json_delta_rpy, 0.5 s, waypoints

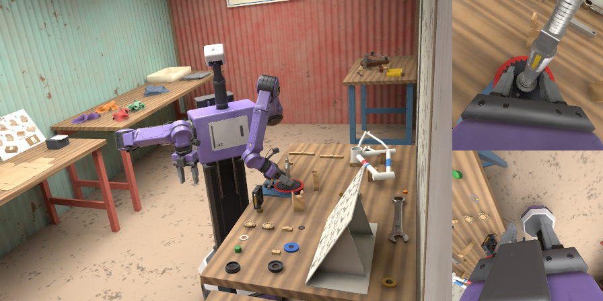R 469 -280 221, 0 0 -100, -61 -80 0, 51. L 357 196 56, 18 75 -64, 97 -23 0, 53. Base. Camera 2061 -484 933, -91 21 -35, 27 95 -13

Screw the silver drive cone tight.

{"right": {"position": {"x": 0.4, "y": 0.0, "z": -0.2}}, "left": {"position": {"x": -1.2, "y": -0.4, "z": -0.3}, "rotation": {"roll": -0.2, "pitch": 0.2, "yaw": 65.2}}}
